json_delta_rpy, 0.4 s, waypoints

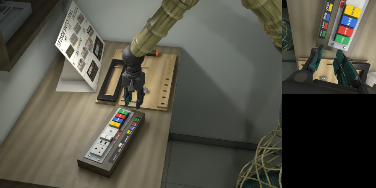R 675 -389 873, 0 0 -100, 70 -71 0, 39. Base. Camera 1052 650 1868, -28 -70 -65, -93 36 0

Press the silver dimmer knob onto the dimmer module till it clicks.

{"arm": {"position": {"x": -101.6, "y": -125.8, "z": -15.4}, "rotation": {"roll": -0.2, "pitch": -0.3, "yaw": 0.5}}, "base": {"forward": 0.0, "left": 0.1, "turn_left": 0.0}}
